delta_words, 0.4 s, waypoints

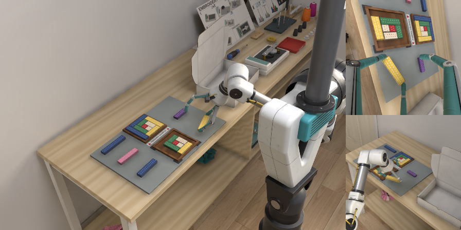R 52 1017 1234, -51 84 20, -10 -29 95, 111, tips 0 -62 199, 52 30 200, -55 33 200. Base. Camera 1094, -4 63 78, 100 6 0

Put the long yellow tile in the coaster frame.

R left 39 up 5 near 40 ccw 35 close 15t500502500i501500500m503497500 B500500500
